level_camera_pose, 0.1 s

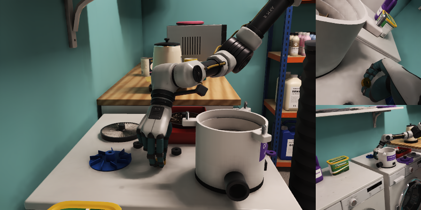R -2 336 645, 0 100 0, -35 0 -94, 21, tips 15 29 124, 24 64 125, 7 65 126, -10 43 56, -22 42 51. Base. Camera 354, -1 28 96, 100 3 0
R499584411500600500465500406021t500500500i500500500m500500500r500500500l500500500 B500500500

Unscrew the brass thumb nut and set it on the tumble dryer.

R499584411500600500465500406006t501516495i499494498m500492497
